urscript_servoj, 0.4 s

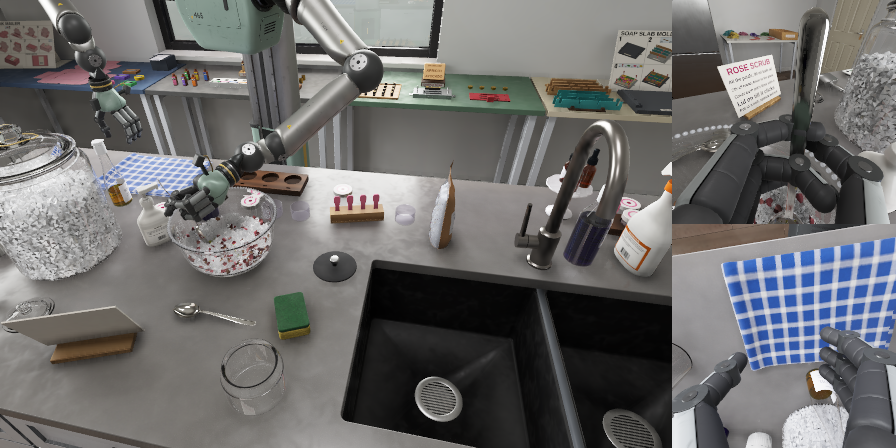R joints 100 51 -119 127 -69 -8 60, 398 -242 1057, 0 0 -100, -22 98 0, 78, tips 0 -50 145, 23 46 147, 0 46 147, -23 47 147. L joints 39 60 -84 101 31 -20 153, 650 253 1059, 93 -26 -26, -27 -96 0, 0, tips 0 23 138, 23 23 117, 0 23 81, -23 27 109. Torso joints 929. Base. Camera 1113 935 1597, -69 -38 -62, -47 88 -3
servoj([1.7449, 0.8988, -2.0734, 2.2134, -1.2080, -0.1311, 1.0400]) # right
rq_move(97) # right
set_thumb([0.000, -0.050, 0.145]) # right
set_index([0.023, 0.046, 0.147]) # right
set_middle([0.000, 0.046, 0.147]) # right
set_ring([-0.023, 0.047, 0.147]) # right
servoj([0.6791, 1.0411, -1.4724, 1.7706, 0.5343, -0.3426, 2.6619]) # left
rq_move(255) # left
set_thumb([0.000, 0.023, 0.138]) # left
set_index([0.023, 0.023, 0.117]) # left
set_middle([0.000, 0.023, 0.081]) # left
set_ring([-0.023, 0.027, 0.109]) # left
set_torso([0.929])
set_base([0.000, 0.000, 0.0000])

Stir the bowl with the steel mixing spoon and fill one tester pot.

servoj([1.7443, 0.8988, -2.0739, 2.2150, -1.2076, -0.1328, 1.0410]) # right
rq_move(96) # right
set_thumb([0.000, -0.049, 0.145]) # right
set_middle([0.000, 0.047, 0.147]) # right
set_ring([-0.023, 0.046, 0.147]) # right
servoj([0.6637, 0.9951, -1.4396, 1.5962, 0.6491, -0.3388, 2.7146]) # left
set_index([0.023, 0.028, 0.107]) # left
set_middle([0.000, 0.019, 0.095]) # left
set_ring([-0.023, 0.030, 0.102]) # left
set_base([0.000, 0.000, -0.0005])
